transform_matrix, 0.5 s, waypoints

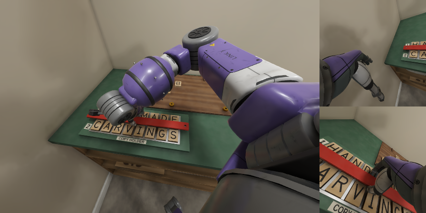R 443 -154 51, 0 0 -100, 65 -76 0, 31, tips 14 23 124, 23 69 125, 6 69 125, -10 43 56. L 445 221 247, 0 0 -100, -100 0 0, 96, tips 15 12 123, 21 -106 124, 4 -106 125, -13 -107 122. Base. Head -40 47. Camera 152 -52 447, 52 -44 -73, -64 -76 0
right matrix: 0.760 0.650 0.005 0.443 0.650 -0.760 0.000 -0.154 0.004 0.003 -1.000 0.051; gripper: 0.031; thumb: 0.014 0.023 0.124; index: 0.023 0.069 0.125; middle: 0.006 0.069 0.125; ring: -0.010 0.043 0.056
left matrix: -0.001 -1.000 -0.003 0.445 -1.000 0.001 0.000 0.221 0.000 0.003 -1.000 0.247; gripper: 0.096; thumb: 0.015 0.012 0.123; index: 0.021 -0.106 0.124; middle: 0.004 -0.106 0.125; ring: -0.013 -0.107 0.122
base: 0.000 0.000 0.000
head: -0.701 0.822

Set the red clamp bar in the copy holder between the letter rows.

right matrix: 0.760 0.650 0.020 0.443 0.650 -0.760 0.020 -0.154 0.028 -0.003 -1.000 0.048; gripper: 0.016; thumb: 0.018 0.045 0.118; index: 0.022 0.058 0.122; middle: 0.006 0.059 0.122
left matrix: -0.001 -1.000 -0.002 0.445 -1.000 0.001 0.000 0.222 0.000 0.002 -1.000 0.247
